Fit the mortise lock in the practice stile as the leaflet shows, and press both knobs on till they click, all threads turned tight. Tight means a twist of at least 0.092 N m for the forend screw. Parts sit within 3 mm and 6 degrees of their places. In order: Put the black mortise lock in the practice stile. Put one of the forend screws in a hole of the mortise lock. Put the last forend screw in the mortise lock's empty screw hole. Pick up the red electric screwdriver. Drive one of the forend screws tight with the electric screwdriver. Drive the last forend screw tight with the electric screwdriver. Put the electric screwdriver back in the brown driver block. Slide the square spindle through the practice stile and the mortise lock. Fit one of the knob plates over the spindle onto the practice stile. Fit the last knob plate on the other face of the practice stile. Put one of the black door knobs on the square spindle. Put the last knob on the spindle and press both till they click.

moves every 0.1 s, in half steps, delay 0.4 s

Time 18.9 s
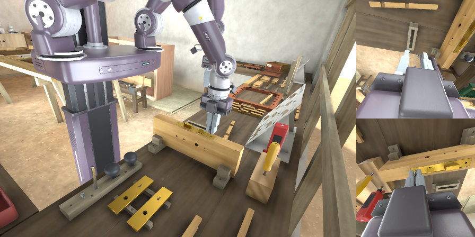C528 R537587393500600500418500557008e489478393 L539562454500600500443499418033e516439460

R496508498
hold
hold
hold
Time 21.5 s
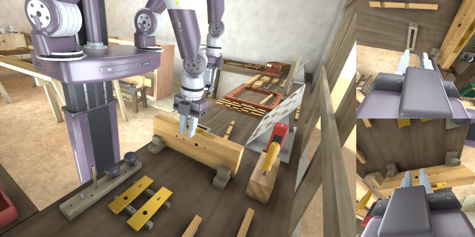C528 R512585381500600502418499557024e481466385 L539562454499600500443499418033e516439460

R393500451
R395500452
R395500452e434496452 Le502500501
R393500451e422498455 Le503500499
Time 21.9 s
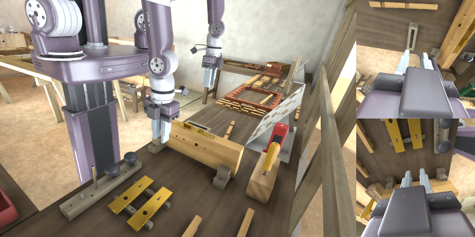C528 R490585371500600501418500557024e473460377 L539562454499600500443499418033e516439460

R390502452e418500458 Le504500500
R392504453498500499500e422504458 Le503498499
R396516454e428514456 Le503502499
R401532457
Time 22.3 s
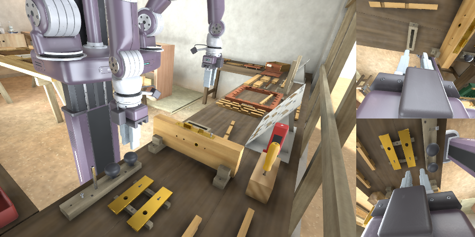C528 R469584360500600501418499557024e461458368 L539562454499600500443499418033e516439460

R420560463e468554415
R445584475e487580408
R473598483
R487596494
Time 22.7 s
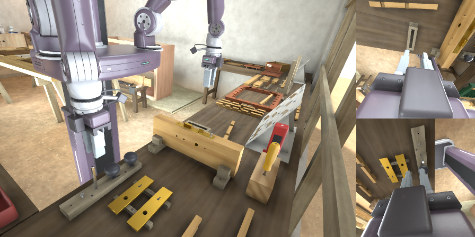C528 R448586350500600500418500557024e442459361 L539562454499600500443499418033e517439460

R495578502
R498554504
R499528502
hold
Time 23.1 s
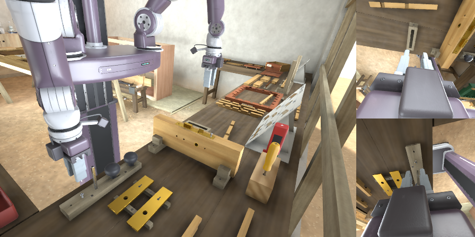C528 R438604345501600501418500557024e438474344 L539562453500600500443500418033e517439460

hold
hold
hold
hold
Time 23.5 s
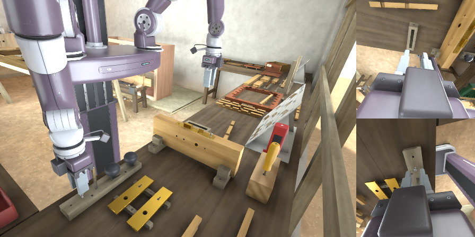C528 R438614346500600501418500557024e439487340 L539562454500600500443500418033e516439460

hold
hold
R502498501
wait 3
R499516502
R499532502
R499536502
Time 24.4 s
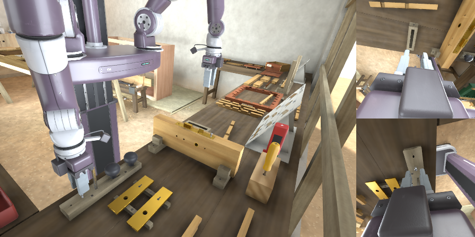C528 R438614346500600500418500557024e440487341 L539562454500600500443500418033e517439460

R500530500
R499518502
hold
hold
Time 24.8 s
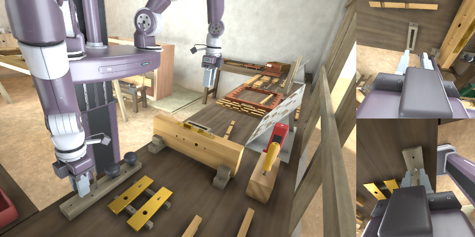C528 R438617346500600500418500557024e440490340 L539562454500600500443500418033e517439460

R497498501497500501476
hold
hold
R500498500
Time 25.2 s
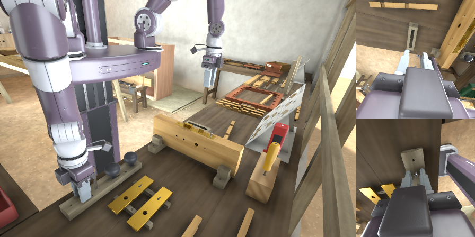C528 R438622346500600500418500557024e441495339 L539562453500600500443500418033e517439460

R500494500
R499478502
R501458503
R515440511
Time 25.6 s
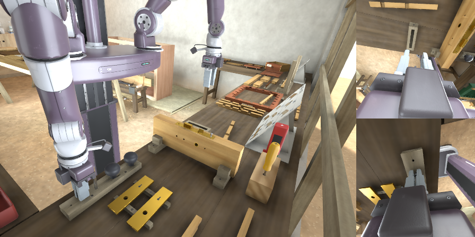C528 R438622346500600499418500557008e441495340 L539562454500600500443500418033e517439460

R531430519
R551426528503498499500
R567426535
R576430546
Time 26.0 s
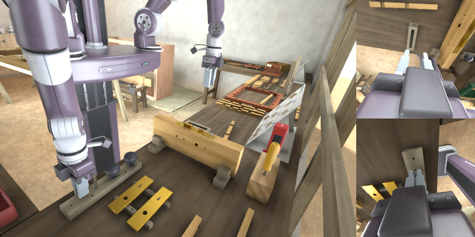C528 R438617346500600499418500557008e441490340 L539562453500600500443500418033e517439460

R576436555
R576448564
R575462572
R573474580
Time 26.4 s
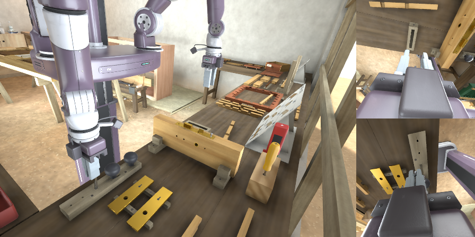C528 R448602351500600499418500557008e449475350 L539562454500600500443500418033e517439460

R572480583e564482571 Le500500500
R572482583e572484568 Le500500500
R572484583e569486571 Le500502500
R572484583e542490576
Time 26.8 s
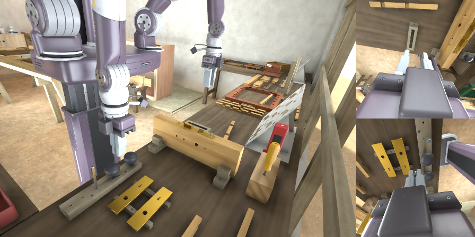C528 R465591364500600500418500557008e459464367 L539562454500600500443500418033e517439460

R573484586e520494577
R575482587e508498574
R574486589e510506569
R568496586e516514562
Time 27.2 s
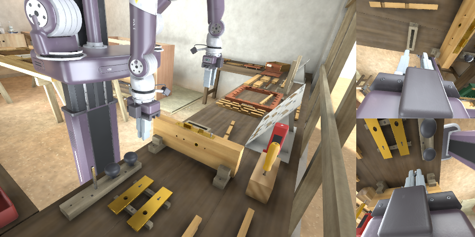C528 R480588381500600500418500557008e473461382 L539562454500600500443500418033e517439460

R562506581e518522557
R548510564e516524542
R532510545e513520530
R515506525e506512516
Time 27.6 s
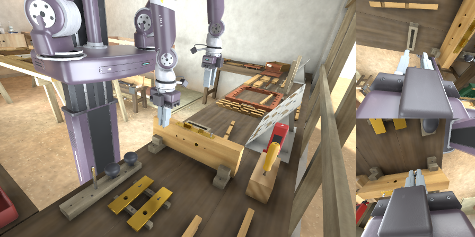C528 R496585399500600500417500556008e476460398 L539562454500600500443500418033e516439460

Re501506507
hold
hold
hold
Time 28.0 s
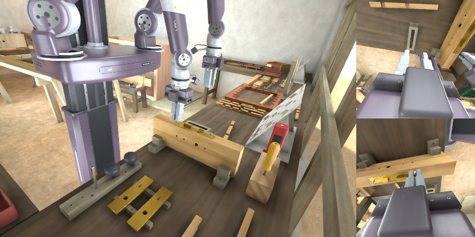C528 R506587412500600500417500557008e479464407 L540562454500600500443499418033e516439460

hold
hold
hold
R496498498
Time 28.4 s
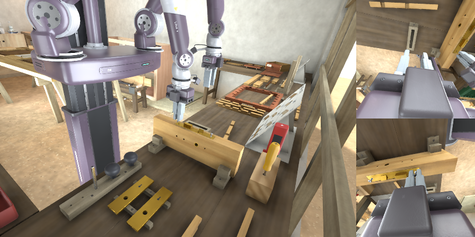C528 R507587413500600500418500557008e479465407 L539562454500600500443499418033e516439460

hold
hold
hold
R501504503496500498500
R506510507495500496500
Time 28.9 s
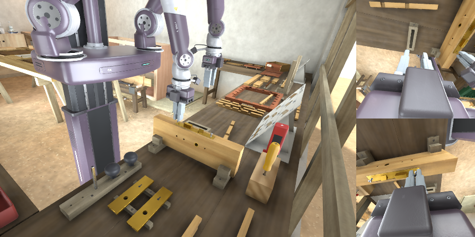C528 R507587413500600500418500557008e479465407 L539562454500600500443499418033e516439460

R506512507
R501512503
R498510499
R498508499
hold
